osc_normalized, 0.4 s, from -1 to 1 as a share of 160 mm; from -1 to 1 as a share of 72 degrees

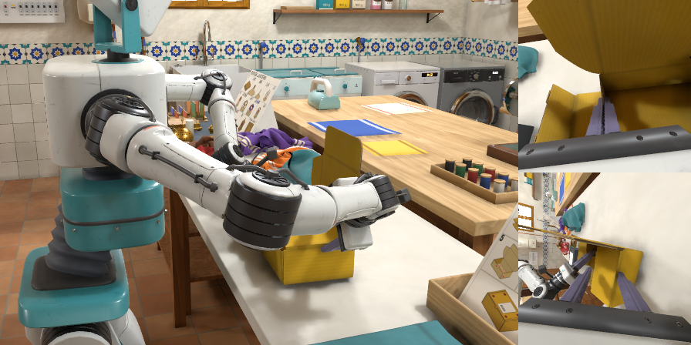R 456 -136 119, 2 82 -56, -1 -56 -83, 63. L 481 84 37, 68 -1 -73, 0 -100 2, 3. Base. Camera 1 -1149 578, 28 91 -29, 96 -29 1

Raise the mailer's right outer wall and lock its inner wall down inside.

[-0.009, 0.006, -0.037, -0.067, 0.003, -0.003, 0.03, 0.000, 0.000, 0.000, 0.000, 0.000, 0.000, 1.00, 0.000, 0.000, 0.000]
